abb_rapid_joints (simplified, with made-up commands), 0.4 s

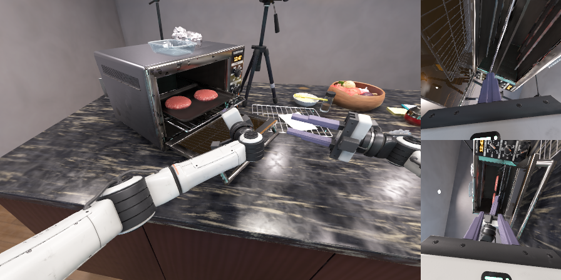R joints 65 43 -66 57 -15 59 -6, 657 -159 190, 35 94 0, 0 0 -100, 40. L joints 63 -5 -65 55 153 73 -159, 764 55 157, 93 33 -14, -4 48 87, 0. Torso joints 400. Camera 155 13 474, 80 13 -59, 16 -99 0
T_ROB_R: MoveAbsJ [65.1,42.8,-66.2,56.6,-15.4,59.0,-5.5], v10, fine, tool0;
T_ROB_R: g_MoveTo 39.6;
T_ROB_L: MoveAbsJ [63.1,-4.7,-65.3,55.2,152.7,72.9,-159.0], v10, fine, tool0;
T_ROB_L: g_MoveTo 0.0;
Set_torso [400.1];

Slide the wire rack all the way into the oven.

T_ROB_R: MoveAbsJ [65.2,42.7,-66.2,56.5,-15.4,59.1,-5.5], v10, fine, tool0;
T_ROB_L: MoveAbsJ [64.6,1.2,-62.2,50.7,154.2,62.9,-159.4], v300, fine, tool0;
